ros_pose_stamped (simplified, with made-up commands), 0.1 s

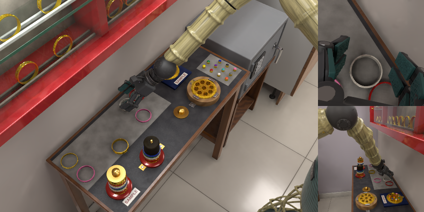R 905 -179 53, 63 32 -71, 46 -89 1, 80. Base. Camera 479 608 1193, 20 -56 -80, -94 -34 0
pose: {position: {x: 0.9052, y: -0.1788, z: 0.0526}, orientation: {x: -0.898, y: -0.222, z: -0.371, w: 0.087}}
gripper: {position: 0.0799}
base: {forward: 0.0000, left: 0.0000, turn_left: 0.000}

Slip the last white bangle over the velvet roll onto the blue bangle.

pose: {position: {x: 0.9054, y: -0.1791, z: 0.0472}, orientation: {x: -0.898, y: -0.222, z: -0.370, w: 0.088}}
